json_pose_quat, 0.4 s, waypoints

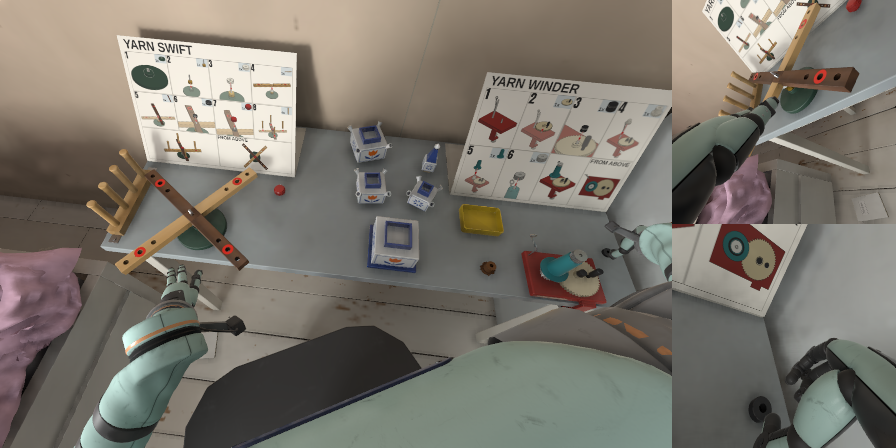R 169 -787 31, 1 -3 -100, 29 -96 3, 21, tips 14 16 90, 14 63 91, 5 36 62. L 317 162 114, -2 14 -99, -99 -17 0, 23, tips 47 -87 63, 23 -120 82, 4 -126 89. Base. Camera 116 -26 671, 45 -19 -87, -33 -94 3
{"right": {"position": [0.169, -0.787, 0.031], "rotation": [0.015, 0.989, 0.149, 0.002], "gripper": 0.021, "thumb": [0.014, 0.016, 0.090], "index": [0.014, 0.063, 0.091], "middle": [0.005, 0.036, 0.062]}, "left": {"position": [0.317, 0.162, 0.114], "rotation": [0.047, -0.761, 0.644, 0.055], "gripper": 0.023, "thumb": [0.047, -0.087, 0.063], "index": [0.023, -0.120, 0.082], "middle": [0.004, -0.126, 0.089]}, "base": [0.000, 0.000, 0.000]}

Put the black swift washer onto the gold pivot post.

{"right": {"position": [0.167, -0.788, -0.003], "rotation": [0.019, 0.989, 0.149, 0.003], "gripper": 0.020, "thumb": [0.014, 0.016, 0.091], "index": [0.013, 0.062, 0.091]}, "left": {"rotation": [0.046, -0.761, 0.644, 0.055], "gripper": 0.024, "index": [0.023, -0.121, 0.081], "middle": [0.004, -0.129, 0.085]}}
